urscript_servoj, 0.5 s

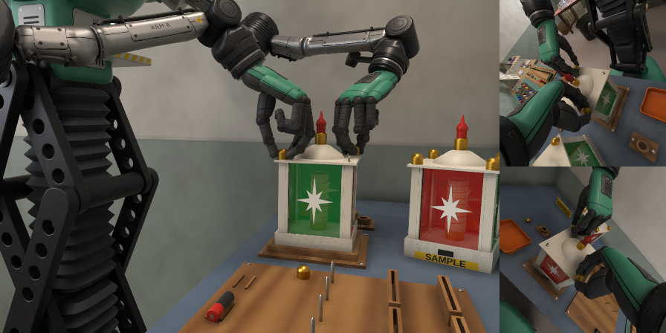R joints 16 19 -54 113 0 -78 44, 372 26 972, -1 1 -100, 96 27 -1, 11, tips 15 33 124, 24 59 125, 6 59 124, -10 40 65, -21 39 59. L joints 47 18 -39 55 73 -100 -106, 477 131 972, 1 1 -100, 61 80 1, 10, tips 15 -34 124, 24 -59 125, 6 -59 125, -10 -40 65, -21 -39 58. Torso joints 450. Base. Camera 523 -604 1028, -31 94 -13, 95 31 0
servoj([0.2741, 0.3259, -0.9494, 1.9676, -0.0060, -1.3653, 0.7610]) # right
rq_move(226) # right
set_thumb([0.015, 0.033, 0.124]) # right
set_index([0.024, 0.059, 0.125]) # right
set_middle([0.006, 0.059, 0.124]) # right
set_ring([-0.010, 0.040, 0.065]) # right
set_little([-0.021, 0.039, 0.059]) # right
servoj([0.8198, 0.3069, -0.6862, 0.9576, 1.2815, -1.7431, -1.8486]) # left
rq_move(227) # left
set_thumb([0.015, -0.034, 0.124]) # left
set_index([0.024, -0.059, 0.125]) # left
set_middle([0.006, -0.059, 0.125]) # left
set_ring([-0.010, -0.040, 0.065]) # left
set_little([-0.021, -0.039, 0.058]) # left
set_torso([0.450])
set_base([0.000, 0.000, 0.0000])

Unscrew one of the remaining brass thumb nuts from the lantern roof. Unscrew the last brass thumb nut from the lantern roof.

servoj([0.6181, 0.5234, -1.0623, 1.7602, 1.0864, -1.0521, -0.5047]) # right
rq_move(255) # right
set_thumb([0.017, 0.052, 0.118]) # right
set_index([0.023, 0.051, 0.122]) # right
set_middle([0.006, 0.052, 0.121]) # right
set_ring([-0.010, 0.040, 0.059]) # right
set_little([-0.021, 0.039, 0.055]) # right
servoj([0.3540, 0.4653, -0.4223, 1.6084, 0.9565, -1.2311, -0.6876]) # left
rq_move(255) # left
set_thumb([0.017, -0.053, 0.117]) # left
set_index([0.022, -0.051, 0.123]) # left
set_middle([0.005, -0.052, 0.121]) # left
set_ring([-0.010, -0.040, 0.059]) # left
set_little([-0.021, -0.039, 0.054]) # left
set_torso([0.451])
